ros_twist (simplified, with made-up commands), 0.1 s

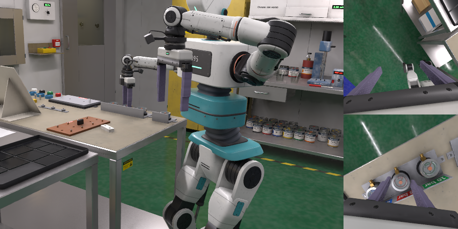R 130 -661 44, 0 0 -100, 10 99 0, 67. L 382 219 271, 0 0 -100, 0 -100 0, 128. Base. Camera 952 1119 512, -52 -82 -25, -85 52 5

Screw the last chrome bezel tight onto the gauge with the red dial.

right_twist: {linear: {x: -0.004, y: 0.003, z: 0.006}, angular: {x: 0.00, y: 0.00, z: 0.92}}
right_gripper: {position: 0.067}
left_twist: {linear: {x: 0.000, y: 0.000, z: 0.000}, angular: {x: 0.00, y: 0.00, z: 0.00}}
left_gripper: {position: 0.128}
cmd_vel: {linear: {x: 0.000, y: 0.000}, angular: {z: 0.00}}
